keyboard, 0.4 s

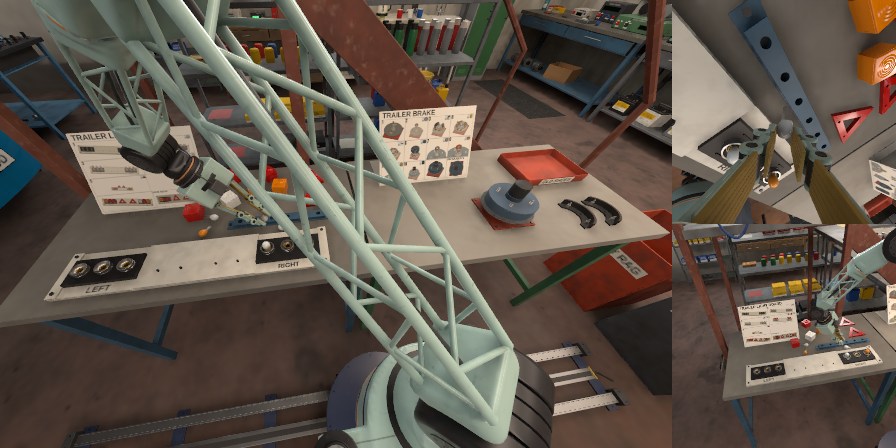R -259 580 512, 51 85 13, 44 -39 81, 24. Base. Camera 675, 0 77 64, 100 0 0

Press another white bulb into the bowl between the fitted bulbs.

> d49 r19 s54 k19 q18 l21 x9
